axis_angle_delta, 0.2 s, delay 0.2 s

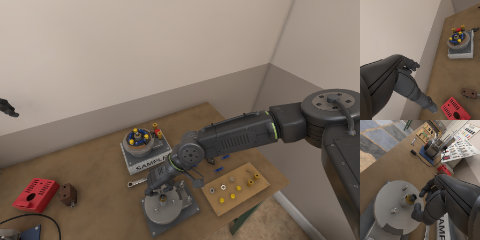R 364 52 89, -1 1 -100, -26 97 1, 8, tips 14 25 90, 15 54 92, 5 37 60, -8 34 52, -18 33 48. L 422 426 332, 0 0 -100, -95 32 0, 81, tips 13 10 103, 18 -89 104, 3 -90 105, -11 -90 102, -24 -88 86. Base. Camera 136 -1 609, 73 -2 -68, -3 -100 0

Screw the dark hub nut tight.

right position: -2.8 -1.0 0.0; rotation: -0.93 -0.36 -0.01 0.4; gripper: 0.8; thumb: 0.0 0.0 0.0; index: -0.1 0.0 0.0; middle: 0.0 -0.1 0.2; ring: 0.0 0.0 0.2; little: 0.0 0.0 0.3
left position: 0.1 0.0 -0.1
base: 0.0 0.0 0.0
